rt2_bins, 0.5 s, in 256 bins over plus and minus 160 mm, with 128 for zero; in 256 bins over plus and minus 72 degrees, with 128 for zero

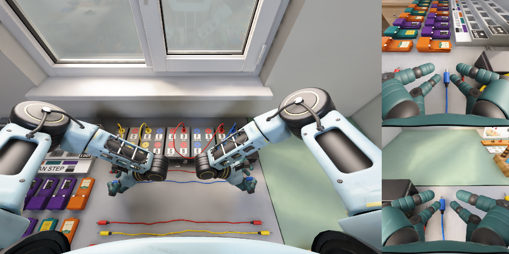R 316 -237 62, 0 -86 -50, -100 0 0, 32, tips 19 -24 109, 19 24 109, -19 17 131, -19 -17 131. L 307 298 62, -1 87 -50, 100 1 0, 32, tips 19 24 109, 19 -24 109, -19 -17 131, -19 17 131. Base. Head 0 53. Camera 128 1 634, 60 0 -80, 0 -100 0

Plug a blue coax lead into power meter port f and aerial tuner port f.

0 135 123 107 127 128 130 183 128 128 128 128 128 128 128 128 128 128 128 128 131 133 107 128 128 128 182 128 128 128 128 128 128 128 128 128 128 128 128 128 128 128 128 128
